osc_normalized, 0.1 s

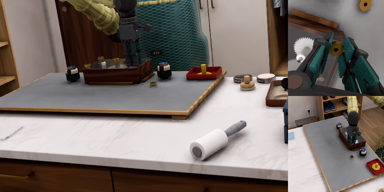R 765 54 122, 1 0 -100, 99 -14 1, 22. Camera 2530 616 540, -91 -28 -29, -25 96 -13

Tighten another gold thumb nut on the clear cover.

[0.000, 0.000, 0.000, -0.006, 0.010, -0.327, 0.79]
